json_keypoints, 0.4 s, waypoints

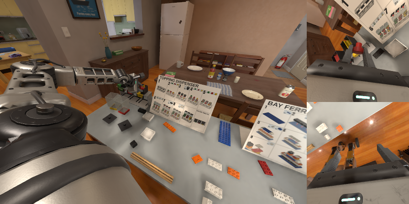R 271 -260 260, 0 0 -100, 0 -100 0, 110. L 479 564 217, 70 18 -69, -49 -58 -65, 30. Base. Head 45 38. Camera 101 61 578, 56 56 -61, 71 -71 0
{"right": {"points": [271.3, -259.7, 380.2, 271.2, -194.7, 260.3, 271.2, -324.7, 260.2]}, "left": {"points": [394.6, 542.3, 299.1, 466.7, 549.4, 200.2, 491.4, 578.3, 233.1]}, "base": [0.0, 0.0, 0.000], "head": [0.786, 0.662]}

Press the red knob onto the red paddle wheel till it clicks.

{"right": {"points": [271.2, -259.7, 380.2, 271.1, -194.7, 260.3, 271.1, -324.7, 260.2]}, "left": {"points": [366.8, 596.5, 285.2, 450.7, 610.0, 199.9, 454.8, 627.4, 209.0]}}
